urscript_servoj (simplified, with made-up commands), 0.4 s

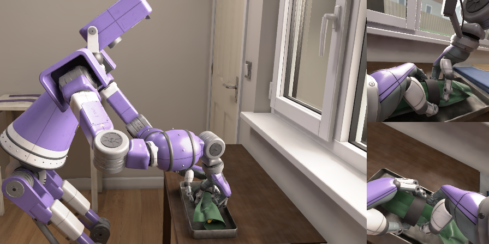R joints 62 57 -34 89 67 -80 22, 484 -337 33, -45 17 -88, 89 0 -45, 35, tips 13 17 125, 24 69 126, 7 65 126, -10 43 56. L joints 68 -7 -77 77 -12 -47 107, 479 -299 42, 12 -70 -70, -98 0 -17, 62, tips 16 -10 124, 21 -87 125, 4 -86 125, -12 -81 122. Torso joints 391. Base. Camera 271 -1420 584, 12 96 -25, 99 -11 3
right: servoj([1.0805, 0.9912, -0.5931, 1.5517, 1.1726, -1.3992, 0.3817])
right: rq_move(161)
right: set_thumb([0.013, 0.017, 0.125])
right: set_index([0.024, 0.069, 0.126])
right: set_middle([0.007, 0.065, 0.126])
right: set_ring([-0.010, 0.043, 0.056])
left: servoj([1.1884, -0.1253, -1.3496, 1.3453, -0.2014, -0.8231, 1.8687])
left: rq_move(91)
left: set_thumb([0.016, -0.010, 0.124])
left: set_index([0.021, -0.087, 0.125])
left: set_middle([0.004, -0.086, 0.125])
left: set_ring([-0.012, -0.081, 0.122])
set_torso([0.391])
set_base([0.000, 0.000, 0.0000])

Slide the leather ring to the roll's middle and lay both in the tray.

right: servoj([1.0835, 0.9891, -0.5944, 1.5479, 1.1732, -1.4036, 0.3804])
right: rq_move(201)
right: set_thumb([0.016, 0.030, 0.122])
right: set_index([0.023, 0.066, 0.124])
right: set_middle([0.006, 0.065, 0.124])
right: set_ring([-0.010, 0.041, 0.060])
left: rq_move(130)
left: set_thumb([0.016, -0.028, 0.122])
left: set_index([0.021, -0.074, 0.124])
left: set_middle([0.005, -0.080, 0.125])
